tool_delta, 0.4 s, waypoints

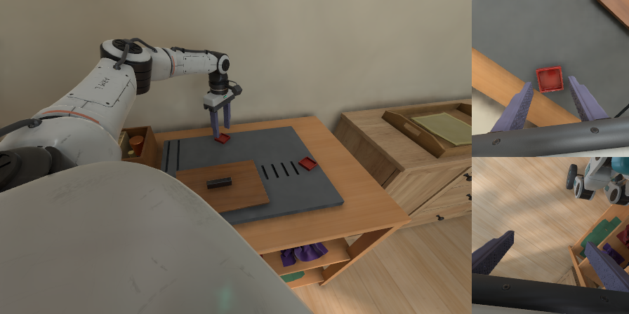R 366 231 -229, 0 100 0, -66 0 76, 128. L -58 460 639, 0 100 0, -55 0 -83, 64. Base. Head 49 44. Camera 533, 0 69 72, 100 0 0

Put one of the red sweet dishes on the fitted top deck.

R500500500 L501500533500500500500 B500500500
